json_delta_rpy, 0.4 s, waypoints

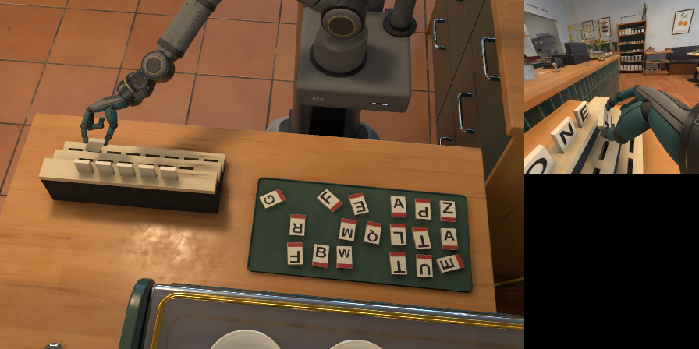R 419 -539 146, 78 -13 -62, -8 -99 11, 13, tips 7 21 103, 23 58 106, 6 37 53. Base. Camera 1171 -79 1334, -51 -6 -86, -10 99 -1

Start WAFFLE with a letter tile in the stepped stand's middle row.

{"arm": {"position": {"x": 4.9, "y": -38.3, "z": -24.1}, "rotation": {"roll": -1.5, "pitch": -6.1, "yaw": 5.4}, "grip": 0.00, "thumb": {"thumb_x": 13.9, "thumb_y": 16.7, "thumb_z": -4.5}, "index": {"index_x": -8.9, "index_y": -16.5, "index_z": -5.3}, "middle": {"middle_x": 0.0, "middle_y": -0.5, "middle_z": 0.5}}, "base": {"forward": 0.0, "left": 0.1, "turn_left": 0.0}}
